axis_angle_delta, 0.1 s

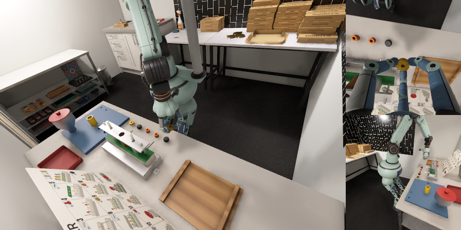R 317 313 943, 0 0 -100, 37 93 0, 23, tips 0 -21 146, 17 10 146, -16 9 146. Base. Camera 633 653 1397, -54 -53 -65, -58 79 -17

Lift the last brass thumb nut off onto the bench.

position: -0.8 0.1 -4.9; rotation: 0.66 0.74 -0.12 0.2; gripper: 0.8; thumb: 0.0 1.2 -0.5; index: -1.3 -0.9 -0.7; middle: 1.5 -1.1 -0.9
